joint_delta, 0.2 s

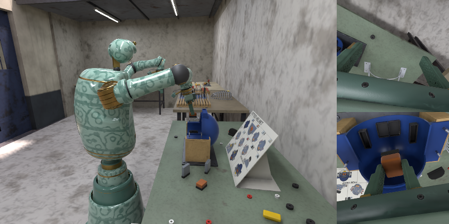R joints 116 7 -105 89 -115 93 -118, 511 14 1020, 25 -4 -97, 14 99 0, 33. L joints 162 72 -132 125 155 -118 88, 354 338 1116, 0 0 -100, 0 100 0, 110. Torso joints 306. Base. Camera 195 -1097 1327, 14 96 -26, 99 -15 -2

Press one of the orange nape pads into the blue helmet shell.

R466490483494478477534467 L500500500500500500500500 B500500500
